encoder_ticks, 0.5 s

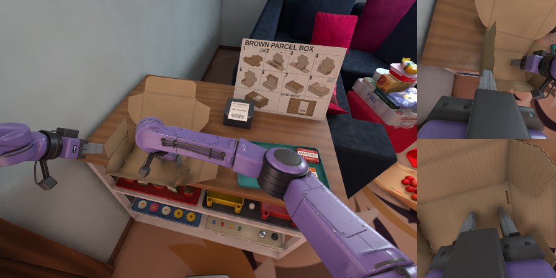R joints 76 -8 96 64 -86 -111 125, 531 117 818, 27 -8 -96, -30 -95 0, 51. L joints 170 22 -18 125 52 -23 -78, 496 316 941, 55 -32 -77, -33 -93 15, 0. Torso joints 666. Base. Head -2 48. Camera 125 -3 1381, 67 -3 -74, -4 -100 0
2918,1952,3139,2776,1073,790,3468,51,3979,2303,1849,3473,2643,1788,1155,0,666,0,0,2048,2020,2596

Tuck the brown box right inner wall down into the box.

2909,1949,3132,2767,1059,806,3455,52,3825,2026,1857,3238,2552,1410,1498,0,664,0,0,2048,2018,2596
